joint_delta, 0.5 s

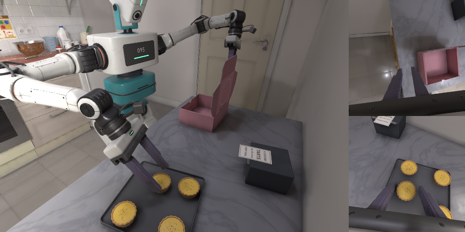R joints 95 74 -100 97 -89 50 -1, 573 -377 850, 52 23 -82, 40 -92 0, 69. L joints 124 54 -112 87 -61 85 -144, 510 278 986, 10 -25 -96, 7 -96 26, 27. Torso joints 260. Base. Camera 811 -626 1242, -52 70 -50, 81 59 -1

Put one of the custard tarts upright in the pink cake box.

R499492465491499464498497 B500500500
